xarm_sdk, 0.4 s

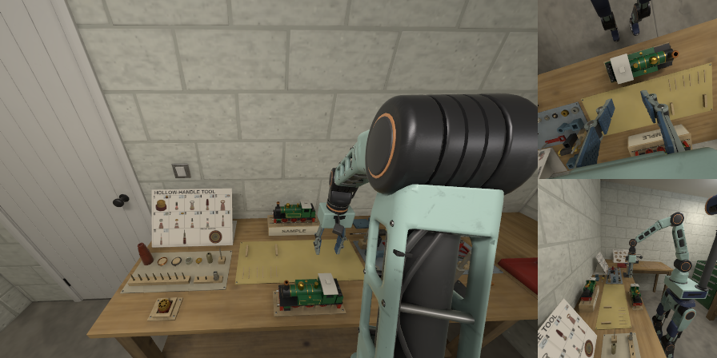R 452 -93 234, 0 0 -100, 1 100 0, 60. Base. Camera 11 132 761, 88 -3 -48, -3 -100 0
arm.set_servo_cartesian([452.3, -93.2, 233.9, -179.9, 0.1, 179.4])
arm.set_gripper_position(369)
base.move(0.0, 0.0, 0.0)

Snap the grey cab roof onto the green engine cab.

arm.set_servo_cartesian([454.2, -93.1, 231.8, -179.9, 0.2, 179.4])
base.move(0.1, 0.1, 0.0)
